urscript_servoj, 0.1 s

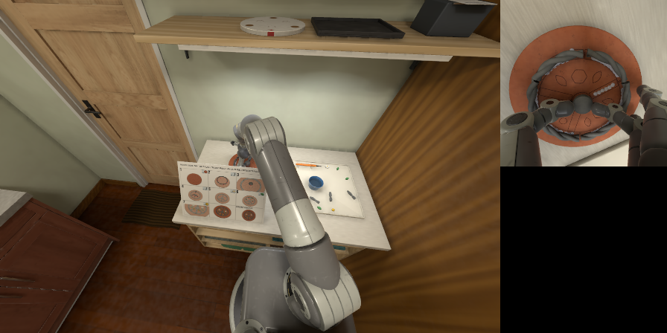R joints -28 59 -8 72 -12 53 37, 708 249 891, 10 -6 -99, 87 -48 12, 27, tips 0 -27 158, 30 100 174, 0 22 160, -30 100 174. Torso joints 838. Base. Camera 16 164 1702, 63 6 -77, 10 -100 0
servoj([-0.4880, 1.0257, -0.1424, 1.2621, -0.2019, 0.9179, 0.6504])
rq_move(210)
set_thumb([0.000, -0.027, 0.158])
set_index([0.030, 0.100, 0.174])
set_middle([0.000, 0.022, 0.160])
set_ring([-0.030, 0.100, 0.174])
set_torso([0.838])
set_base([0.000, 0.000, 0.0000])

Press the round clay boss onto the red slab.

servoj([-0.4860, 1.0363, -0.1411, 1.2619, -0.1979, 0.9038, 0.6544])
rq_move(235)
set_thumb([0.000, -0.024, 0.157])
set_index([0.030, 0.101, 0.174])
set_middle([0.000, 0.017, 0.158])
